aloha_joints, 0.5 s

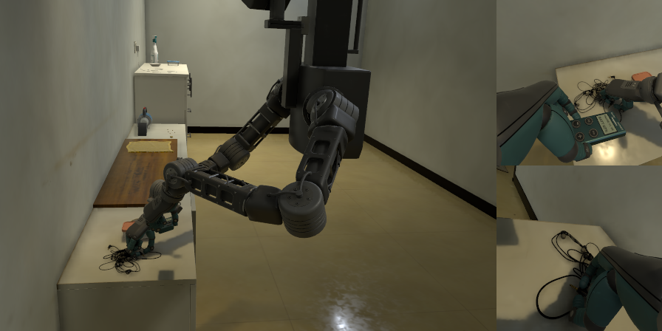R joints 35 12 -57 69 30 -46 10, 574 13 -4, -1 1 -100, 80 60 0, 5, tips 18 33 106, 18 61 107, 6 44 74, -10 40 67. L joints 33 51 -47 111 58 -65 60, 491 154 165, -28 -46 -84, -94 -2 33, 25, tips 14 -20 124, 14 -74 125, 6 -45 62, -10 -43 56. Torso joints 56. Base. Camera 452 1412 715, -15 -95 -28, -99 15 4
[0.576, 0.895, -0.822, 1.939, 1.017, -1.139, 1.043, 0.26, 0.014, -0.020, 0.124, 0.014, -0.074, 0.125, 0.006, -0.045, 0.062, -0.010, -0.043, 0.056, 0.617, 0.210, -1.000, 1.199, 0.527, -0.800, 0.177, 0.05, 0.018, 0.033, 0.106, 0.018, 0.061, 0.107, 0.006, 0.044, 0.074, -0.010, 0.040, 0.067, 0.056, 0.000, 0.000, 0.000]

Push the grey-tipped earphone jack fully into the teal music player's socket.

[0.577, 0.895, -0.822, 1.939, 1.018, -1.139, 1.043, 0.11, 0.016, -0.045, 0.117, 0.018, -0.049, 0.118, 0.006, -0.045, 0.063, -0.010, -0.043, 0.055, 0.629, 0.200, -0.999, 1.177, 0.538, -0.799, 0.165, 0.06, 0.018, 0.032, 0.106, 0.017, 0.062, 0.109, 0.006, 0.044, 0.074, -0.010, 0.040, 0.067, 0.056, 0.000, 0.000, 0.000]
